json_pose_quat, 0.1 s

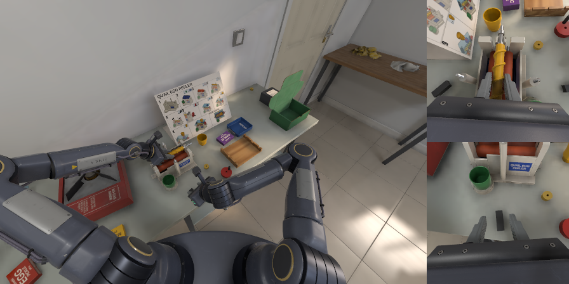R 344 79 888, 42 45 -79, 73 -68 0, 44. L 514 213 906, 45 -43 -78, -80 -59 -14, 23. Base. Camera 50 1 1551, 64 0 -77, 0 -100 0
{"right": {"position": [0.344, 0.079, 0.888], "rotation": [0.131, -0.866, -0.379, -0.298], "gripper": 0.044}, "left": {"position": [0.514, 0.213, 0.906], "rotation": [0.087, 0.832, -0.445, 0.319], "gripper": 0.023}, "base": [0.000, 0.000, 0.000]}

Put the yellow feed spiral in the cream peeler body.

{"right": {"rotation": [0.131, -0.866, -0.379, -0.299]}, "left": {"position": [0.514, 0.213, 0.900], "rotation": [0.088, 0.832, -0.445, 0.320], "gripper": 0.017}}
